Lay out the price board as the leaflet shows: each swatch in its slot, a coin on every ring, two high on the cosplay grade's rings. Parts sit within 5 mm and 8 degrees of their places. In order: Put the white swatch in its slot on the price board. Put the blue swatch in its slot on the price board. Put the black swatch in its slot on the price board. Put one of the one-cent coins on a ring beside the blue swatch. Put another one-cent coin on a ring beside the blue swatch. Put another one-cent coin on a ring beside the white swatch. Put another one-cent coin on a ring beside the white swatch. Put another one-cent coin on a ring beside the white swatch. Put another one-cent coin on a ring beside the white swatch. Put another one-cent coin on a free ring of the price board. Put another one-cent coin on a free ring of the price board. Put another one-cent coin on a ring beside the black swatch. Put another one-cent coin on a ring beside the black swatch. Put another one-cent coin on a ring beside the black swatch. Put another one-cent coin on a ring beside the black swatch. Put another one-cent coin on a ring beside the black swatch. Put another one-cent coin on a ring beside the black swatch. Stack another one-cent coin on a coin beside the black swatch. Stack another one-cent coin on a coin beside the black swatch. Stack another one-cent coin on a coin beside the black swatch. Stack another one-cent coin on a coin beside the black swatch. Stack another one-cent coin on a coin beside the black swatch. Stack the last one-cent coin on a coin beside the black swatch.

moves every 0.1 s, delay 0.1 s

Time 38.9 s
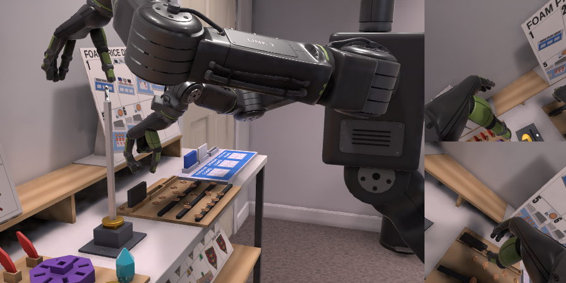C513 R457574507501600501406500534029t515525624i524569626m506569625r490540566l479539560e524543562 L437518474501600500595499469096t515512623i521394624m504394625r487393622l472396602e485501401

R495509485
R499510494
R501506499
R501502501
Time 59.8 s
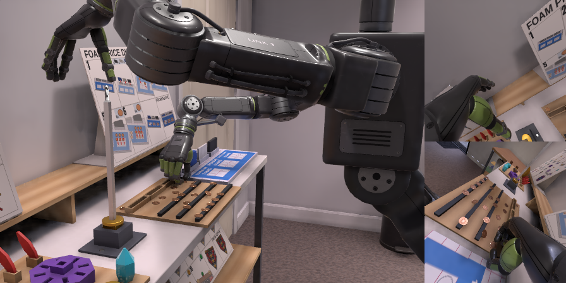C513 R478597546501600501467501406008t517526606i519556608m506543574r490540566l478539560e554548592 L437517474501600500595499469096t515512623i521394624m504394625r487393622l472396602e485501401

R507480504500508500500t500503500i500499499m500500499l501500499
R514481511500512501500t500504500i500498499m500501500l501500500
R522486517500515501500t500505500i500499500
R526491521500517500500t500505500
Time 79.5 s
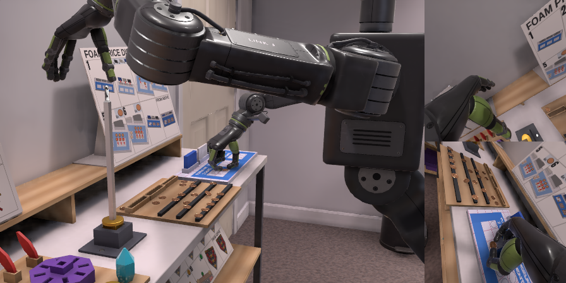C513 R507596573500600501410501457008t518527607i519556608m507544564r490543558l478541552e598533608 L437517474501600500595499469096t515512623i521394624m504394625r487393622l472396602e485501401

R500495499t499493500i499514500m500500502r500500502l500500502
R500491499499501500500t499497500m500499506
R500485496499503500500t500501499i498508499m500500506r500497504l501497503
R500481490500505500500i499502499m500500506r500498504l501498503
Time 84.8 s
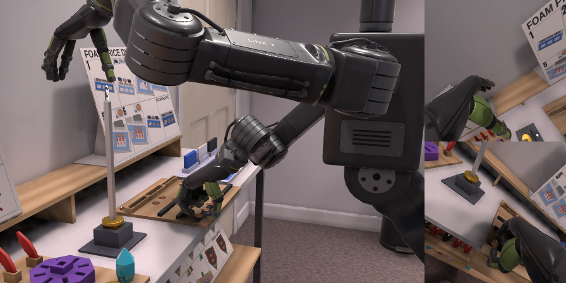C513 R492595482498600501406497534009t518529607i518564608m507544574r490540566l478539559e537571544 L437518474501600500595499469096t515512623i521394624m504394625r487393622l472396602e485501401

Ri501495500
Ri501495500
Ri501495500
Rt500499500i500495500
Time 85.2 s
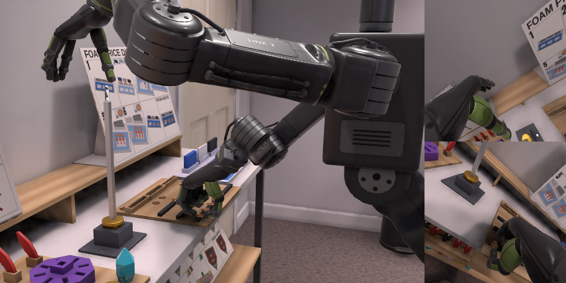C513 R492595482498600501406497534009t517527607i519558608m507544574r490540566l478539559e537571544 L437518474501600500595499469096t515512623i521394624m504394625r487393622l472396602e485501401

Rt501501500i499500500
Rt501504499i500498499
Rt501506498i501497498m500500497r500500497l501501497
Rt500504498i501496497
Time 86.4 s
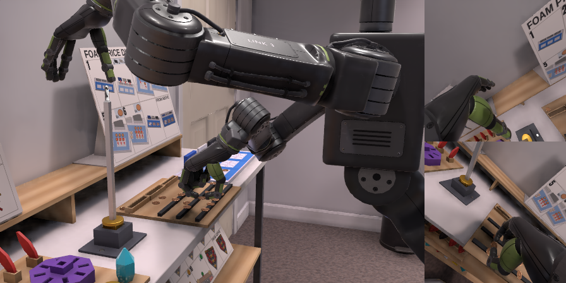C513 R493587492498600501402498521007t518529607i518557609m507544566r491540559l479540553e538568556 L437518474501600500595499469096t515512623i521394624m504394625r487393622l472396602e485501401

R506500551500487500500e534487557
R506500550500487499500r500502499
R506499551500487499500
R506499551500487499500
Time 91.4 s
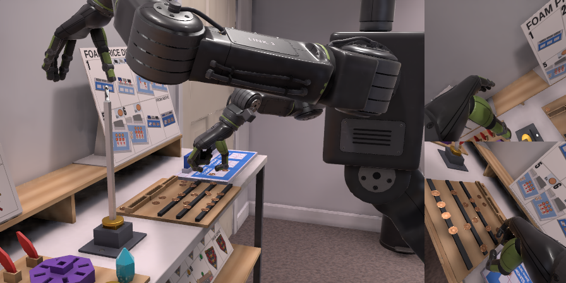C513 R497587538500600501401500485017t517524606i517570608m506543574r490541565l479539559e573549600 L437518474501600500595499469096t515512623i521394624m504394625r487393622l472396602e485501401

R498498447500515501500e451527460
R498498447501515500500
R498498447501515500500
R498500448500515501500
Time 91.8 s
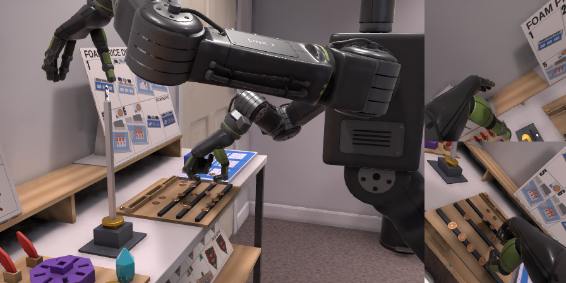C513 R496587515499600501400499508017t517524606i517570608m506543574r490541566l479539559e553561583 L437518474501600500595499469096t515512623i521394624m504394625r487393622l472396602e485501401

R499503449500515501500
R499506452500514501500
R500511467500511501500
R501515484500507500500e497505482
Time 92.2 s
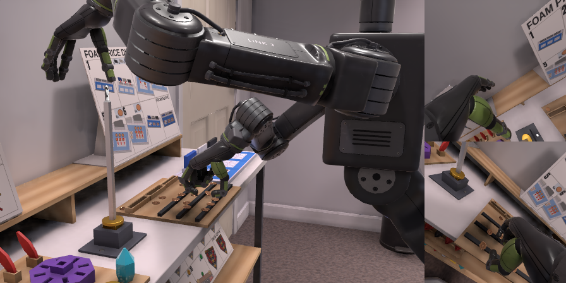C513 R495589493497600501404497529017t517524606i517570608m506543574r490541566l479539559e540569557 L437518474501600500595499469096t515512623i521394624m504394625r487393622l472396602e485501401

R501513495500504500500
R501508499
R501504501
hold
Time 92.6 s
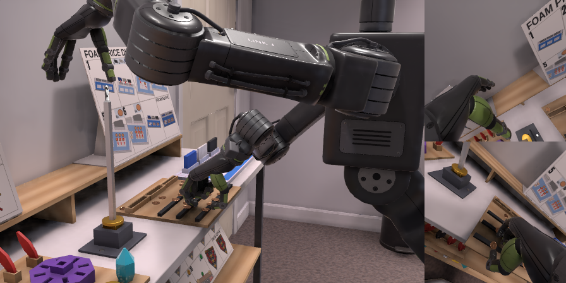C513 R495594491498600501406497534017t517524606i517570608m506543574r490541566l479539559e539571552 L437518474501600500595499469096t515512623i521394624m504394625r487393622l472396602e485501401

hold
R501499500
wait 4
R501499501
R501499502
hold
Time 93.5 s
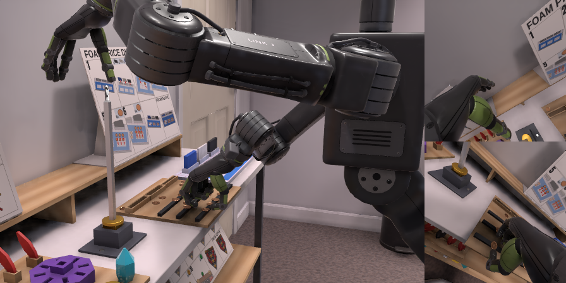C513 R495594491498600501406497534017t517524606i517570608m506543574r490541566l479539559e540571552 L437518474501600500595499469096t515512623i521394624m504394625r487393622l472396602e485501401

hold
hold
R501501501t500505500i500495500
R501504502500500501500
hold
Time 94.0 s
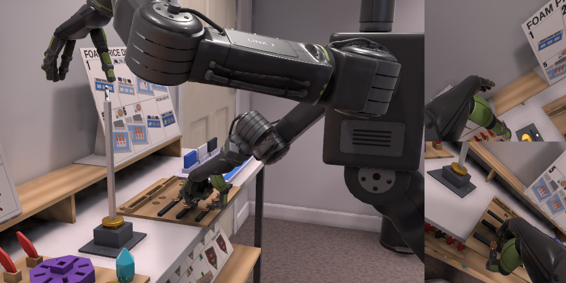C513 R495594491498600501406497534016t517525606i517569608m506543574r490541566l479539559e540571553 L437518474501600500595499469096t515512623i521394624m504394625r487393622l472396602e485501401

Ri501495500
Rt500501500i500495500
Rt500502500i500495500
Rt500503500i500495500
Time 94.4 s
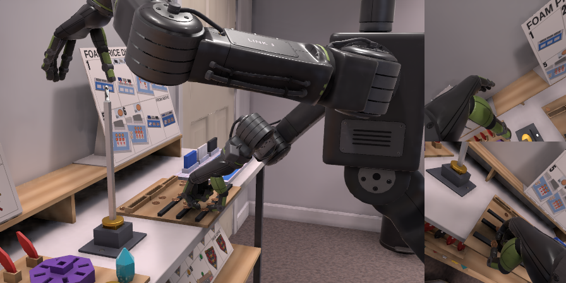C513 R495595492497600501406497534008t517529606i518562608m507543574r490541566l479539559e540571553 L437518474501600500595499469096t515512623i521394624m504394625r487393622l472396602e485501401

Rt501504500i501495500
Rt500500499i500499499
Rt501502498i501497498m500500498r500500498l500500499
Rt501503498m500500497r500500497l501500497
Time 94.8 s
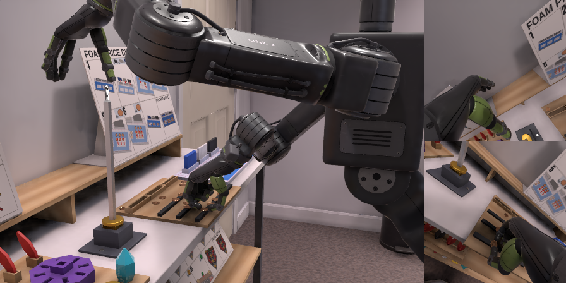C513 R495595492497600501406497534005t517531607i518559608m507543574r490541566l479539559e540571553 L437517474501600500595499469096t515512623i521394624m504394625r487393622l472396602e485501401

Rt501504499i501496499m500500497
Rt500503499i500495498m500500497r500500497
Rm500500497r500500497l500500498
R501496501m500500497l500500498
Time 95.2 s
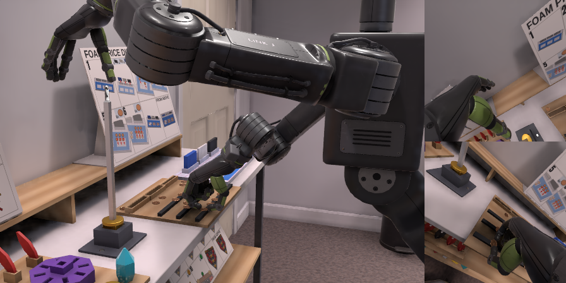C513 R495595492497600501406497534005t518532606i518560608m507544571r490541563l479539556e540571553 L437517474501600500595499469096t515512623i521394624m504394625r487393622l472396602e485501401

R501492501500499500500m500500497r500500497l500500498
R501485503500497500500
R502481509500495500500m500500497r500501497l500501498
R505483527500493500500
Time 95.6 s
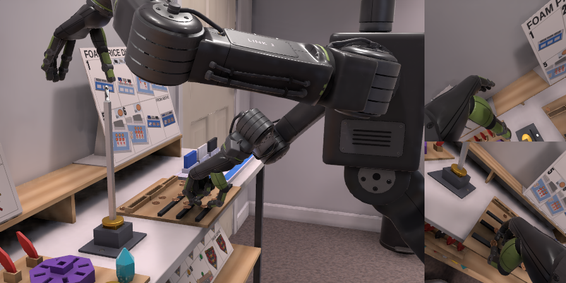C513 R495592492497600501405497532005t518532607i518560608m507544567r490540560l479539554e539570553 L437518474501600500595499469096t515512623i521394624m504394625r487393622l472396602e485501401

R508488543500491499500
R509493552500490499500e528486557
R509497554500490500500e536483558
R509499553500490500500e543480556
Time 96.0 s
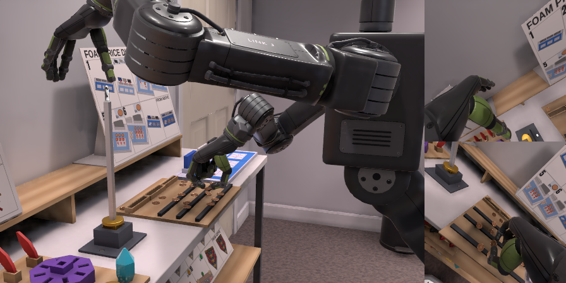C513 R497587508498600501402498520005t518532607i518560608m507544565r490541558l479540553e546566571 L437517474501600500595499469096t515512623i521394624m504394625r487393622l472396602e485501401

R510500552500489499500
R509499552500489499500
R509500553499490499500
R509500553499490500500
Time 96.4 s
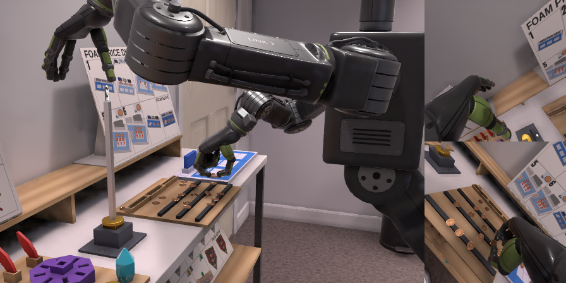C513 R500587531499600501400499503005t518532607i518560608m507544565r490541558l479540553e566556594 L437517474501600500595499469096t515512623i521394624m504394625r487393622l472396602e485501401

R509499553500490500500
R509499552500490499500
R508500552500490499500
R508500552500490500500
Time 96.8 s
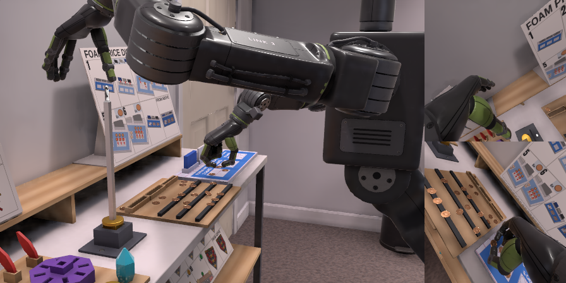C513 R504587554500600501401500488005t518532607i518560608m507544565r490541558l479540553e587541606 L437517474501600500595499469096t515512623i521394624m504394625r487393622l472396602e485501401

R508499553500489500500
R509498553500489500500
R508499552500490500500
R508503551500490500500
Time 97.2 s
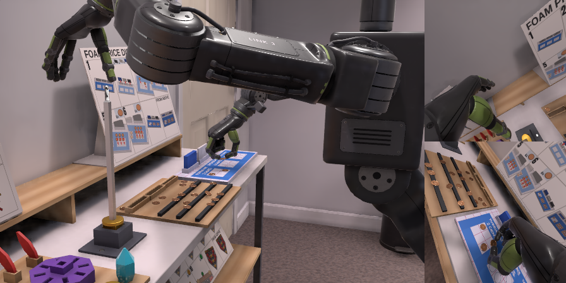C513 R507587578501600501404501472005t518532607i518560608m507544565r490541558l479540553e600528609 L437517474501600500595499469096t515512623i521394624m504394625r487393622l472396602e485501401

R508507547500490500500
R506511532500492500500
R503514514501494500500
R502513503
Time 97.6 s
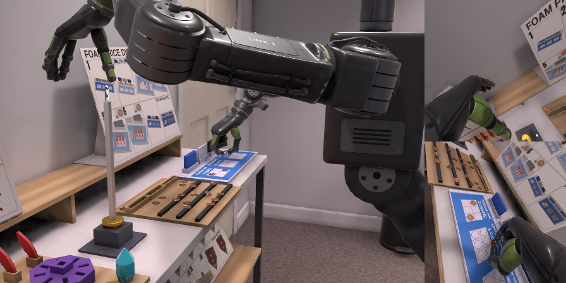C513 R509590597501600500408501460005t518532607i518560608m507544565r490541558l479540553e603525609 L437517474501600500595499469096t515512623i521394624m504394625r487393622l472396602e485501401

R501509500
hold
hold
hold
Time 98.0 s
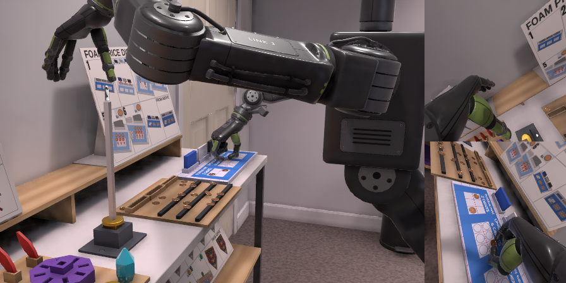C513 R510595599501600501410501457005t518532607i518560608m507544565r490541558l479540553e603527609 L437517474501600500595499469096t515512623i521394624m504394625r487393622l472396602e485501401

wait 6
R500499498
hold
R500498498500499500500t498502498i501495497m500501499r499501499l500501499
R501498498
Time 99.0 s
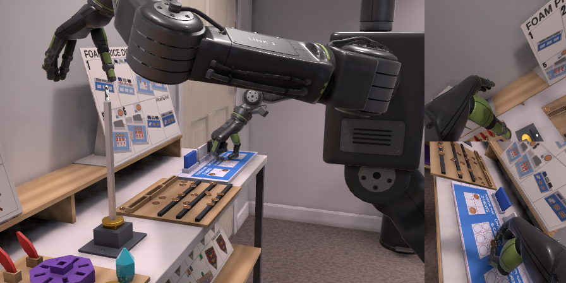C513 R510595598501600501410501457005t518532607i518560608m507544565r490541558l479540553e602527609 L437517474501600500595499469096t515512623i521394624m504394625r487393622l472396602e485501401

hold
R501499499
R501499500
R502499501
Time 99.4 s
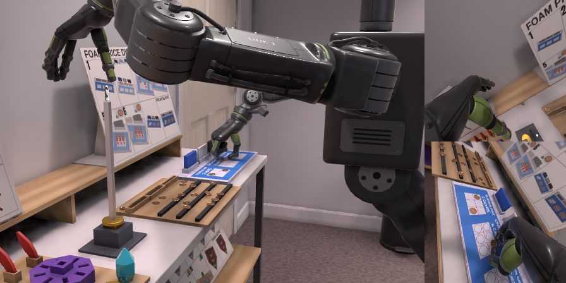C513 R510595598501600501410501457005t517532606i518560608m507545564r490542557l478541552e602527609 L437517474501600500595499469096t515512623i521394624m504394625r487393622l472396602e485501401

R503499502
R503499502500499500500
R502499501
hold
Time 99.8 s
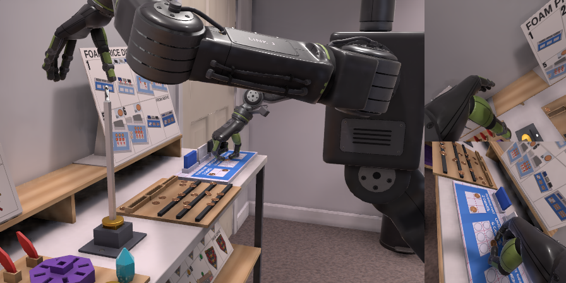C513 R510595599501600501410501456005t517532606i518560608m507545564r490542557l478541552e603527609 L437517474501600500595499469096t515512623i521394624m504394625r487393622l472396602e485501401

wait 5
R500500499500501500500t500501500i501497499
R500501498t500501500i500499500
Rt500498500i500502500
Rt500495500i499505500
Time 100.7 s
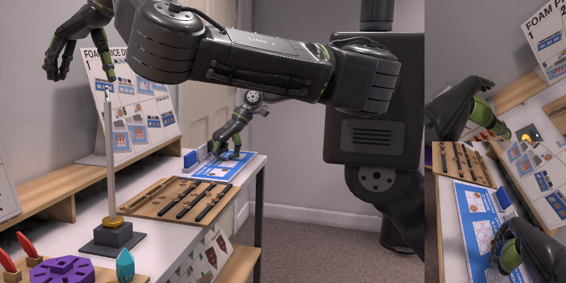C513 R510596599501600501410501457005t517532607i518560608m507545564r490542557l478541552e603527609 L437517474501600500595499469096t515512623i521394624m504394625r487393622l472396602e485501401

R501495499500501500500t500490501i499510500m500499503r500500502l500500502
R501490499t500493501i499508500m500499506l501498503
R500484496500503500500t500497499i499505499m500499507r500498506l501497504
R499480490500505500500i500501499m500500506r500499504l500499503
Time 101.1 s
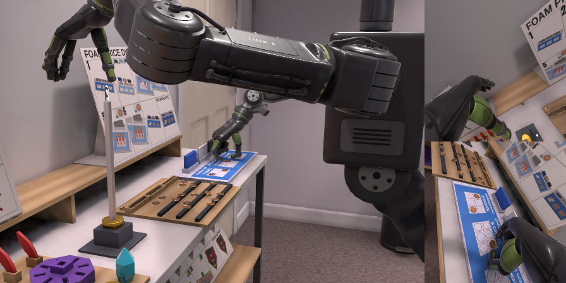C513 R511594599501600501410501457017t517524607i517568608m507544567r490542559l478541553e603526609 L437517474501600500595499469096t515512623i521394624m504394625r487393622l472396602e485501401

R497482473500507501500t500501499m500500504r500501504l500500502
R495487455500510501500r500500502l500500502
R493493445500512500500m500500502r500500502l501499502
R492497443500512500500l501500502
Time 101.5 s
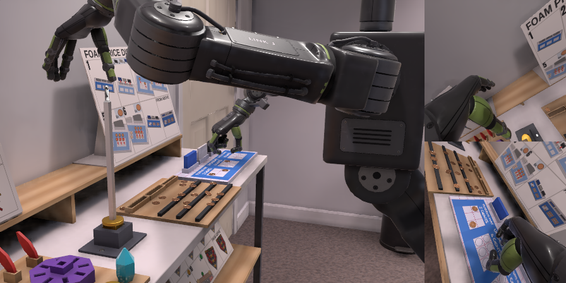C513 R509587588500600501405501467017t517524606i517569608m507543573r490542563l478539557e604524609 L437517474501600500595499469096t515512623i521394624m504394625r487393622l472396602e485501401

R492499444500512500500r500500502l501500502e477520500
R493499444500512501500
R493499444500512501500r500499501l500500501
R493499444500512501500
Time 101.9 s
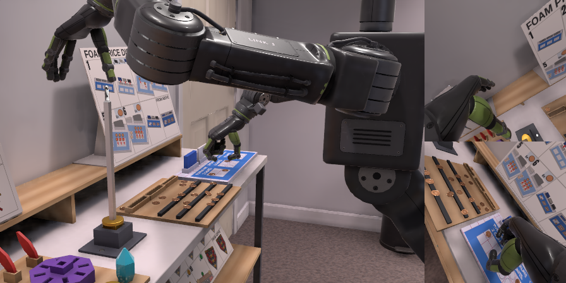C513 R506587564500600501401500485017t517524606i517569608m507543574r490541566l479539559e595533608 L437518474501600500595499469096t515512623i521394624m504394625r487393622l472396602e485501401

R492499445500512501500
R492498445500512501500
R493498444500512500500
R493499444500511500500e442533458
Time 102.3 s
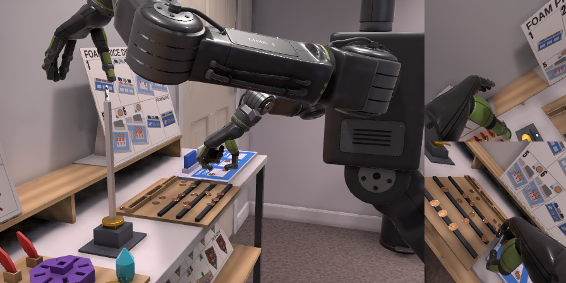C513 R503587540498600500400498503017t517524606i517569608m507543574r490540566l479539560e575551600 L437517474501600500595499469096t515512623i521394624m504394625r487393622l472396602e485501401

R493499445501511501500e444527452
R493499445501512501500e448524445
R493502445500512500500e456521441
R494506449500511500500e466517443
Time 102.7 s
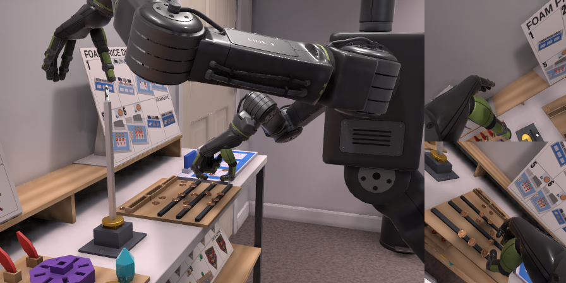C513 R500587516497600501402497520017t517524606i517569608m507543574r490540566l479539560e551564579 L437517474501600500595499469096t515512623i521394624m504394625r487393622l472396602e485501401

R496512465500508500500e483512461
R499515483500505501500e496508482
R501513496e503505495
R501509500500501500500
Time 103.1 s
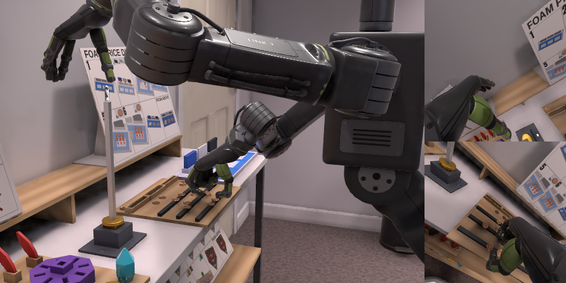C513 R498591500497600501406497533017t517524606i517569608m507543574r490540566l479539560e543569561 L437518474501600500595499469096t515512623i521394624m504394625r487393622l472396602e485501401

R501504501
R501501500
hold
hold
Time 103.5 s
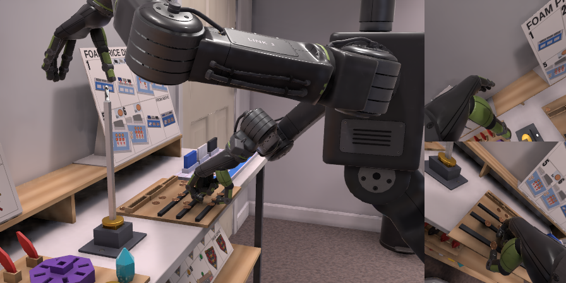C513 R498594500497600501406497534017t517524606i517569608m507543574r490540566l479539560e544570561 L437517474501600500595499469096t515512623i521394624m504394625r487393622l472396602e485501401

hold
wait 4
R501499502
hold
hold
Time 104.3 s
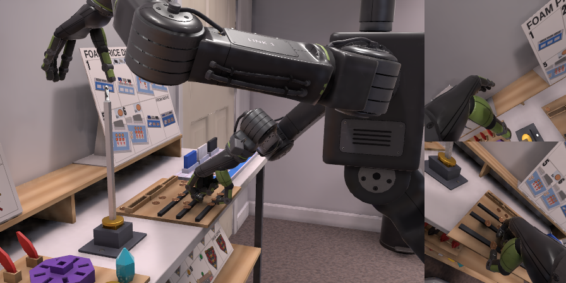C513 R498594500497600501406497534017t517524606i517569608m507543574r490540566l479539560e544570561 L437518474501600500595499469096t515512623i521394624m504394625r487393622l472396602e485501401

hold
R501502501t501505500i501495500
R501504501
Ri500495500
Rt500502500i500495500
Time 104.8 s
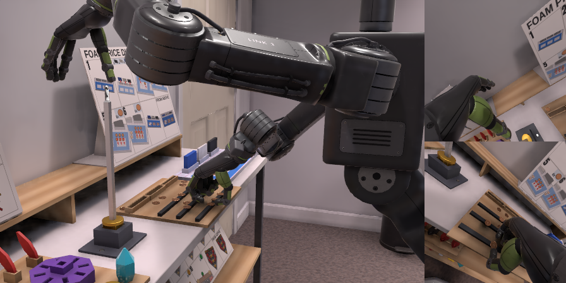C513 R498595501497600501406497534012t517528606i518566608m507543574r490540566l479539560e544571562 L437518474501600500595499469096t515512623i521394624m504394625r487393622l472396602e485501401

Ri500495500
Rt500502500i501495500
Rt500503500i501495500
Ri500499500
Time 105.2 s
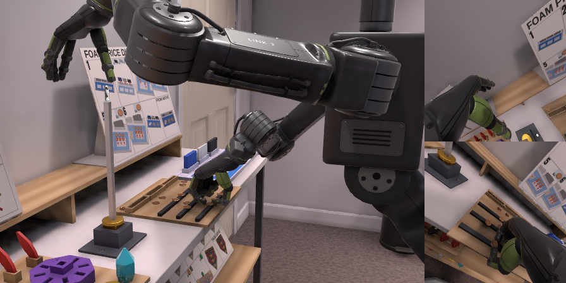C513 R498595501497600501406497534006t517530606i518560608m507543574r490540566l479539560e544571562 L437518474501600500595499469096t515512623i521394624m504394625r487393622l472396602e485501401

Rt500501499i500498499m500500499l500500499
Rt500503498i500496498m500500497r500500497l501500497
hold
Rt501504499i501495498m500500497r500500497
Rm500500497r500500497l501500497
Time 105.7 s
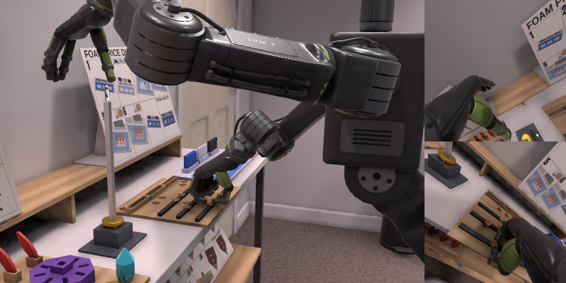C513 R498595500497600501406497534005t517531606i518560608m507543572r490540564l479539557e544571562 L437518474501600500595499469096t515512623i521394624m504394625r487393622l472396602e485501401

Rm500500497
R501496501t500503498m500500497r500500497
R501492501500499500500m500500497r500501497l500501498
R502485503500497500500
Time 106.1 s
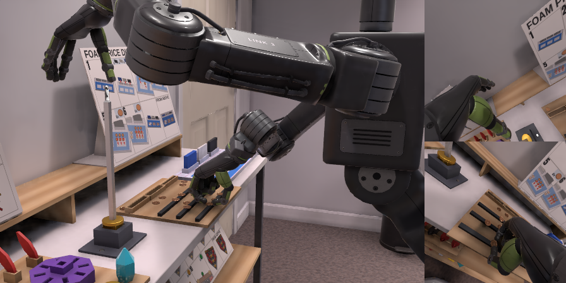C513 R498595501497600501406497534005t518532607i518560608m507544568r490540561l479539555e544571562 L437518474501600500595499469096t515512623i521394624m504394625r487393622l472396602e485501401

R503481509500495500500m500500497
R506483527500492500500
R510488544500490499500m500501498r500501499l500501499
R512493552500489499500e537479558
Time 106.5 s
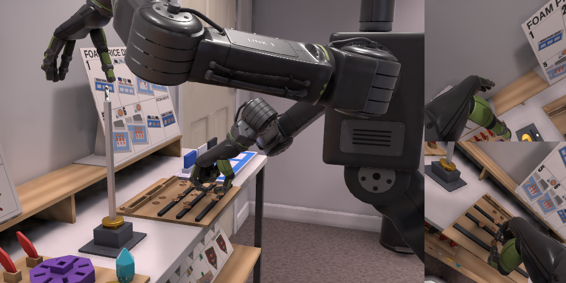C513 R499588506497600501404497526005t518532606i518560608m507544565r490541559l479540553e545568568 L437518474501600500595499469096t515512623i521394624m504394625r487393622l472396602e485501401

R512497553500488500500e546474558
R511499554500488500500e553471553
R512500553500488499500e558467547
R512500553500488499500e558461539
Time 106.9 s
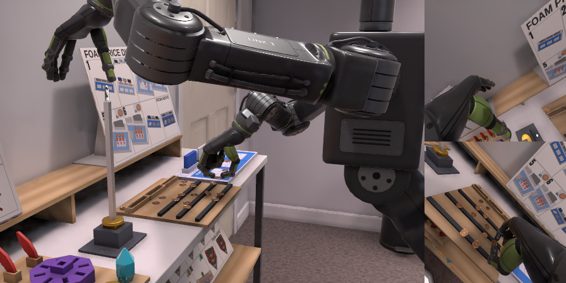C513 R503587529498600501400498509005t518532606i518560608m507544564r490542558l479541552e564557592 L437518474501600500595499469096t515512623i521394624m504394625r487393622l472396602e485501401

R512499553499489499500
R512499553499489499500
R511499553500488500500
R511499553500488500500
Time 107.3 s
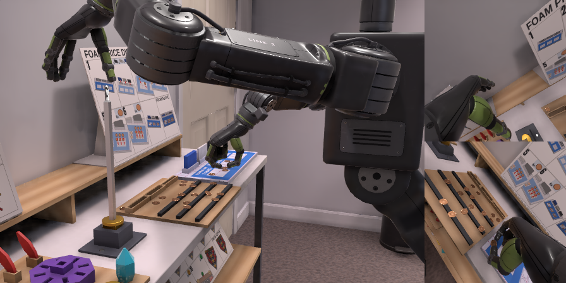C513 R508587552500600501400500491005t518532606i518560608m507544564r490542558l479541552e588540607 L437517474501600500595499469096t515512623i521394624m504394625r487393622l472396602e485501401

R511499553499489500500
R511499553500489500500
R511500553500488500500
R510503552500488500500
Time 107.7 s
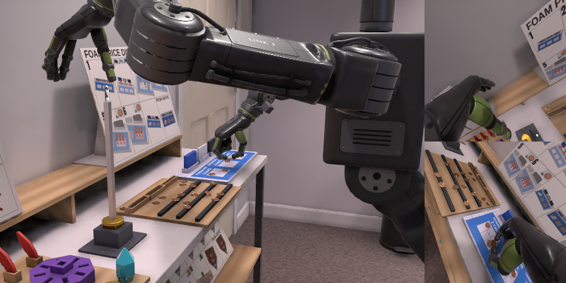C513 R512587576500600501403501474005t518532606i518560608m507544564r490542558l479541552e604524609 L437517474501600500595499469096t515512623i521394624m504394625r487393622l472396602e485501401

R510506548500489500500
R507511532500491500500
R504514514500494500500
R502513503
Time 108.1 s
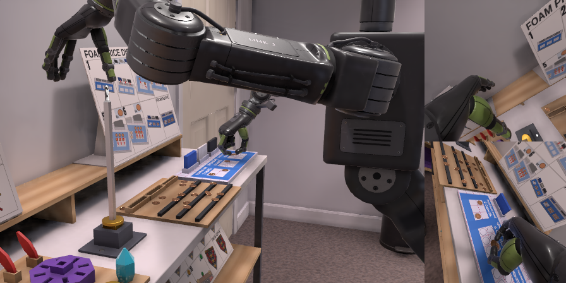C513 R515590596500600500409500460005t518532606i518560608m507544564r490542558l479541552e608521609 L437517474501600500595499469096t515512623i521394624m504394625r487393622l472396602e485501401

R501508500501499500500
R501504499501499500500
hold
hold
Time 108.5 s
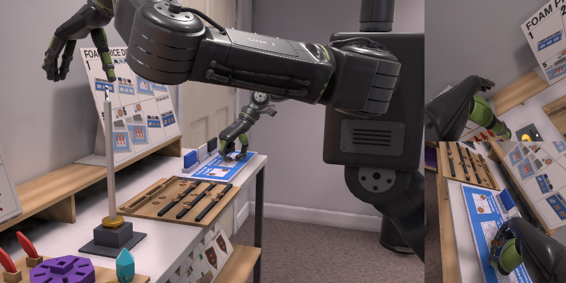C513 R516595597501600501410501457005t518532606i518560608m507545564r490542558l479541552e607522609 L437517474501600500595499469096t515512623i521394624m504394625r487393622l472396602e485501401

hold
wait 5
R500498498t500502499i501494497r500501499
R500498497
hold
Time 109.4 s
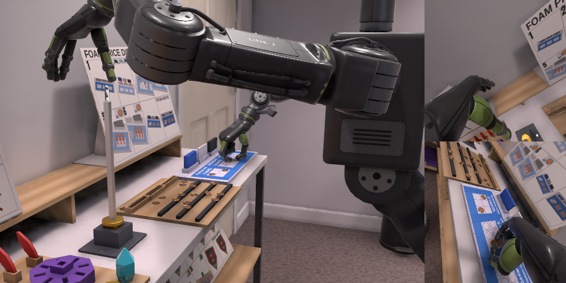C513 R516595597501600501410501457005t518532607i518560608m507544564r490542558l479541552e607522609 L437517474501600500595499469096t515512623i521394624m504394625r487393622l472396602e485501401

hold
hold
R501499500
hold
R502499501
